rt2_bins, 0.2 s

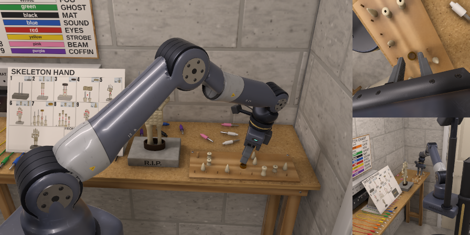R 524 -349 52, 0 24 -97, 100 -1 0, 31. Base. Camera -329 -404 674, 82 28 -50, 31 -95 -1

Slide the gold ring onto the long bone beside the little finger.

0 128 128 126 128 128 128 183 128 128 128
